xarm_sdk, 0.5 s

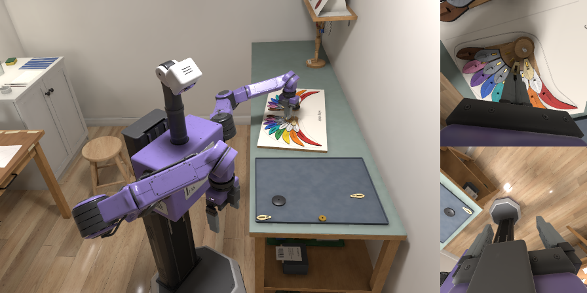R 377 -196 1151, 0 0 -100, 0 -100 0, 94. L 147 730 919, 0 0 -100, 100 -4 0, 5. Base. Camera 785 -734 1893, -49 64 -59, 82 56 -6
right.set_servo_cartesian([376.8, -196.4, 1151.3, -179.9, -0.1, 0.1])
right.set_gripper_position(850)
left.set_servo_cartesian([147.0, 730.3, 918.5, -179.8, 0.3, 87.9])
left.set_gripper_position(42)
base.move(0.0, 0.0, 0.0)

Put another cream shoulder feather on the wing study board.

right.set_servo_cartesian([376.7, -196.4, 1151.3, -179.9, 0.0, 0.1])
left.set_servo_cartesian([153.2, 730.4, 898.8, -179.9, 0.3, 83.8])
left.set_gripper_position(4)
